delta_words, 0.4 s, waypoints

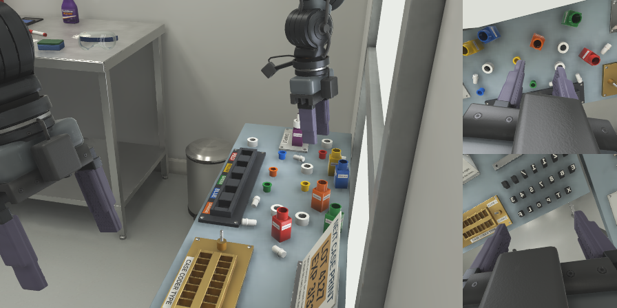R -160 314 398, 30 94 -17, -49 0 -87, 94. L 172 412 889, 13 99 -11, -59 -1 -81, 43. Base. Camera 586, 0 46 89, 100 -1 0

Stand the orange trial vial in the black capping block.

R right 0 L right 20 down 86 near 10 tipnear 1 cw 4 tipright 2 open 1 B500500500
